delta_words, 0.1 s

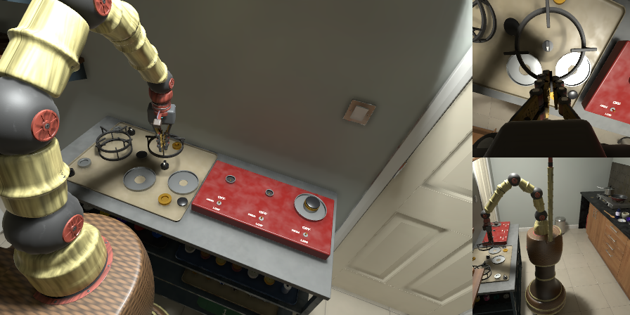R -185 722 801, -1 100 0, 100 1 7, 4. Base. Camera 912, 10 68 73, 99 -14 0

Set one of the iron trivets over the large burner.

R right 56 up 2 near 17 ccw 2 tipright 1 close 4 B500500500
